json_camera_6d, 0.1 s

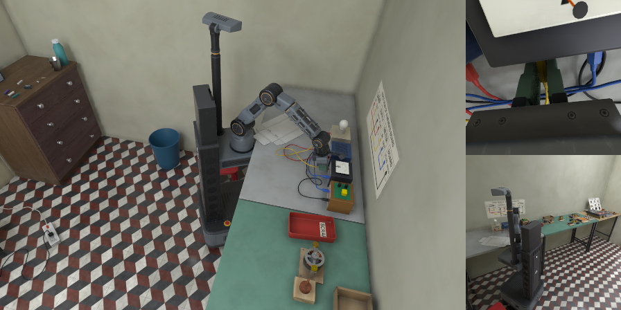R 484 64 1594, 23 74 63, -25 67 -70, 13. Base. Camera 1195, 1 -72 -69
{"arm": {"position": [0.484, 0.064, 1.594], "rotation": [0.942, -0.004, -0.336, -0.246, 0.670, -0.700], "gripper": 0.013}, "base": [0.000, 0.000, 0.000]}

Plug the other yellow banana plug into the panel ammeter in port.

{"arm": {"position": [0.488, 0.064, 1.593], "rotation": [0.940, -0.010, -0.341, -0.246, 0.671, -0.699], "gripper": 0.000}, "base": [0.000, 0.000, 0.000]}
